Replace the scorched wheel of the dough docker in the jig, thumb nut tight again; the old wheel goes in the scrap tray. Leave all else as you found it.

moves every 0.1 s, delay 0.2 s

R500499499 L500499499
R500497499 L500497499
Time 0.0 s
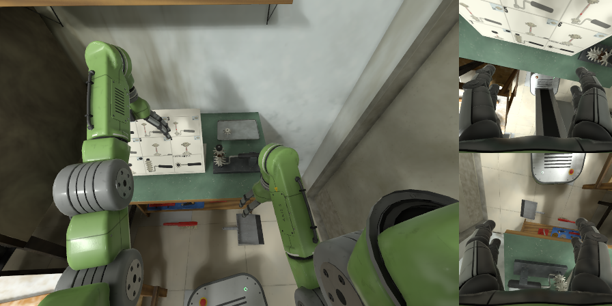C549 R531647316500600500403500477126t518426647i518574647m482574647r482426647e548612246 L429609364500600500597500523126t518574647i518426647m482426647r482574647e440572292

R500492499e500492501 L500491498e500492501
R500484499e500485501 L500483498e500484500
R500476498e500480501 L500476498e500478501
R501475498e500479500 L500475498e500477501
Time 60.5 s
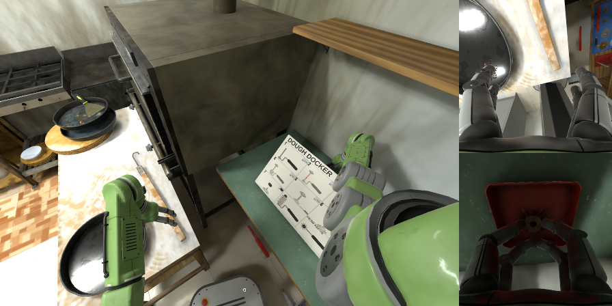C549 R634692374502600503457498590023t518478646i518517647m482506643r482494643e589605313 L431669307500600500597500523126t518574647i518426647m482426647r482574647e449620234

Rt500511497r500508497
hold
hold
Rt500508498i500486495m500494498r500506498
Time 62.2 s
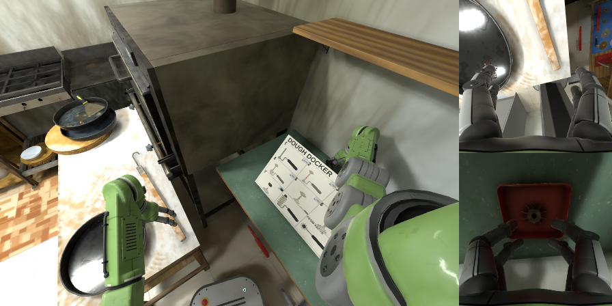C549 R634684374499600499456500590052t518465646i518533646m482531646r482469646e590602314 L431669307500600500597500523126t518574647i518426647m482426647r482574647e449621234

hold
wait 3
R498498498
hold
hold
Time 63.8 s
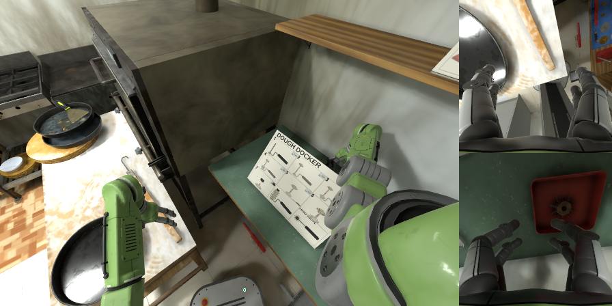C550 R634682373497600497457501590050t518467646i518533647m482532647r482467647e590601313 L430669307500600500597500523126t518574647i518426647m482426647r482574647e449620232

B482520427
B483520429
B483519434
B485516442
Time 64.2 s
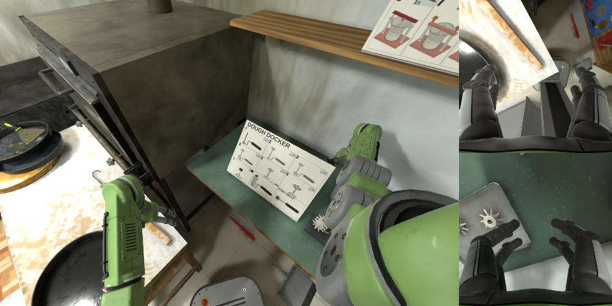C549 R634682374497600498457501590050t518467646i518533647m482532647r482467647e590601315 L430668308500600500597500523126t518574647i518426647m482426647r482574647e449621234

B488513452
R499499499 B491510464
B494506478
hold
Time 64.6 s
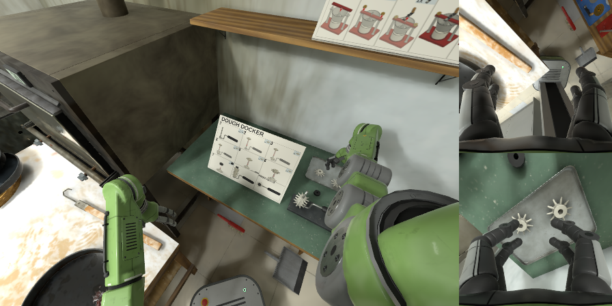C549 R634681374497600498457501590050t518467646i518533647m482532647r482467647e591600315 L431669308500600500597500523126t518574647i518426647m482426647r482574647e449621235

hold
R492501509502493499500t500499500i500501500m500502500r500498500 B500500500
R484501517505485497500t500493500i500507500m500507500r500493500
R477500525508478494500t500488500i500512500m500513500r500488500
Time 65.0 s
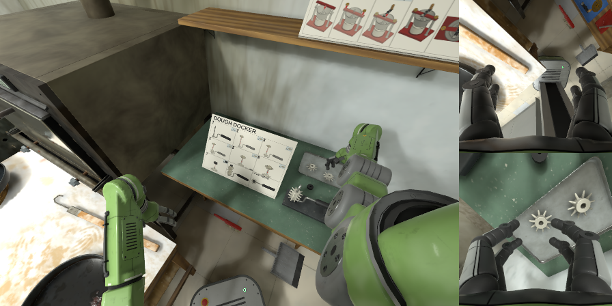C549 R634682374497600498457501590050t518467646i518533647m482532647r482467647e591601315 L431669308500600500597500523126t518574647i518426647m482426647r482574647e449621235

R471501530510473493500t500487500i500514500m500514500r500486500
R470502531509472492500t500491500
R473502528508475492500
R480502521506481494500
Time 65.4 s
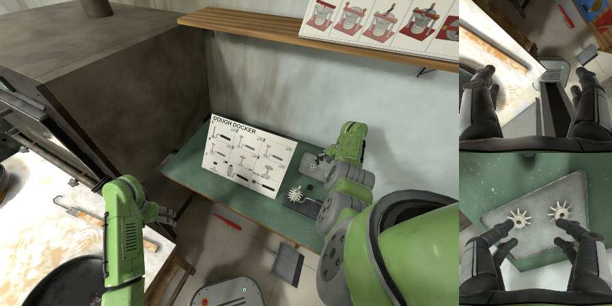C549 R625683385504600508431496573072t518456647i518543647m482544647r482457647e582607314 L430668307500600500597500523126t518574647i518426647m482426647r482574647e449620234

R488501513504488495500
R494499506
hold
R499498498501500500500
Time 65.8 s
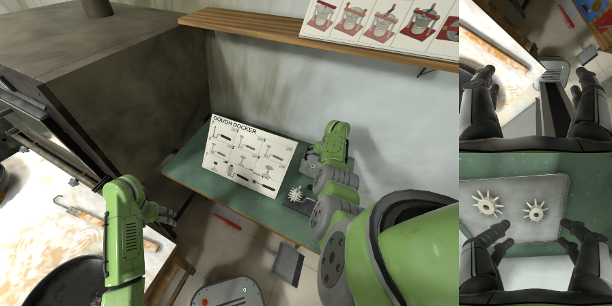C549 R617684395510598518413499549081t518452647i518548647m482548647r482452647e576611315 L431669307500600500597500523126t518574647i518426647m482426647r482574647e449620234

hold
hold
hold
hold
